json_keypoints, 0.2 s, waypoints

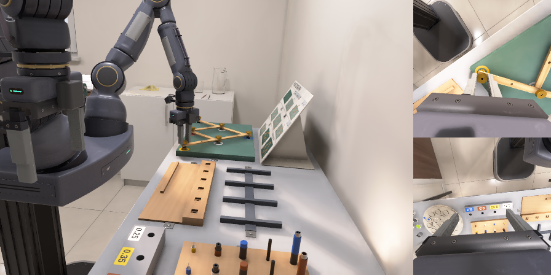R 268 -420 255, 0 0 -100, 0 100 0, 110. L 320 262 59, 0 0 -100, 60 80 0, 24. Base. Camera 543 -799 430, -12 94 -31, 99 14 4
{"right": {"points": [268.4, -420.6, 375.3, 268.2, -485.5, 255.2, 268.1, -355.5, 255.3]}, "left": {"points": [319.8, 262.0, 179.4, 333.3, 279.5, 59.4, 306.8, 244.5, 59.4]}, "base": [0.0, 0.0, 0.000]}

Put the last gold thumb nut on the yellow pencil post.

{"right": {"points": [268.4, -421.6, 374.8, 268.3, -486.6, 254.8, 268.3, -356.6, 254.8]}, "left": {"points": [320.2, 262.7, 179.2, 330.3, 263.2, 59.2, 310.3, 261.8, 59.2]}, "base": [0.1, -0.2, 0.000]}
